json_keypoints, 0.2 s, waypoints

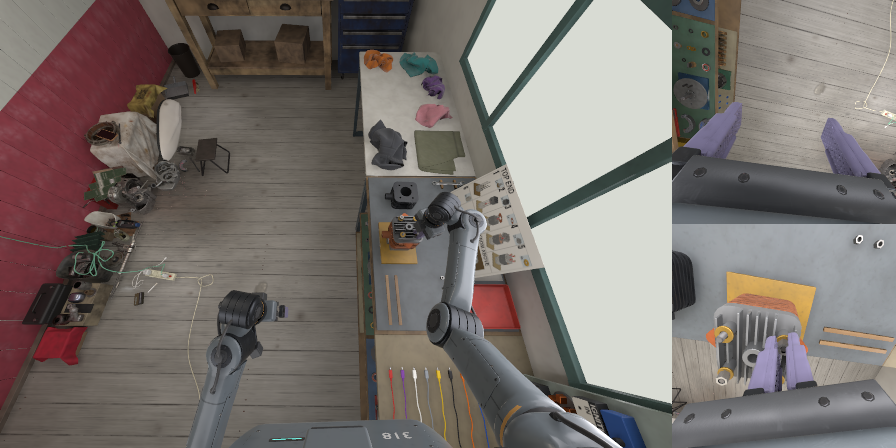R 516 -321 226, 0 0 -100, -95 -31 0, 12. L 250 201 288, 0 0 -100, 0 100 0, 94. Base. Head -2 66. Camera 219 -1 1008, 40 -1 -92, -3 -100 0
{"right": {"points": [515.9, -321.4, 346.1, 531.2, -316.2, 226.1, 500.6, -326.0, 226.1]}, "left": {"points": [250.4, 200.6, 408.4, 250.4, 257.6, 288.5, 250.4, 143.6, 288.4]}, "base": [0.0, 0.0, 0.000], "head": [-0.027, 1.157]}

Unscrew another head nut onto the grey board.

{"right": {"points": [516.0, -322.4, 347.1, 522.9, -314.9, 227.1, 508.8, -329.2, 227.1]}, "left": {"points": [250.6, 200.3, 408.4, 250.6, 257.3, 288.4, 250.6, 143.3, 288.4]}, "base": [0.2, 0.1, 0.000]}
